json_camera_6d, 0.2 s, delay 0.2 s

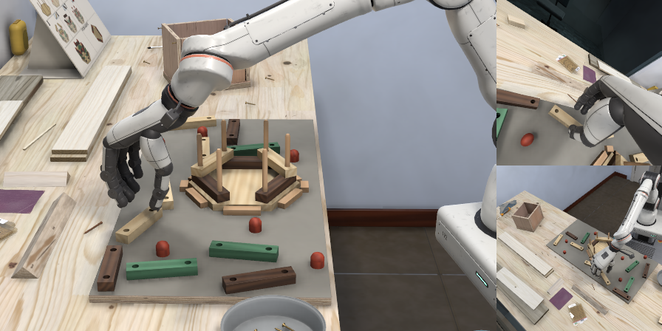R -194 57 1476, 2 90 43, -93 -14 34, 40, tips 21 36 176, 30 98 178, 5 97 178, -18 98 173, -40 100 155. Base. Camera 736, -1 -91 -42
{"arm": {"position": [-0.194, 0.057, 1.476], "rotation": [-0.367, 0.402, -0.839, -0.930, -0.141, 0.340], "gripper": 0.040, "thumb": [0.021, 0.036, 0.176], "index": [0.030, 0.098, 0.178], "middle": [0.005, 0.097, 0.178], "ring": [-0.018, 0.098, 0.173], "little": [-0.040, 0.100, 0.155]}, "base": [0.000, 0.000, 0.000]}

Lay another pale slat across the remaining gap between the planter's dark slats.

{"arm": {"position": [-0.198, 0.072, 1.477], "rotation": [-0.367, 0.394, -0.843, -0.930, -0.147, 0.337], "gripper": 0.040, "thumb": [0.021, 0.035, 0.176], "index": [0.030, 0.098, 0.178], "middle": [0.005, 0.097, 0.178], "ring": [-0.018, 0.098, 0.173], "little": [-0.040, 0.101, 0.155]}, "base": [0.000, 0.000, 0.000]}
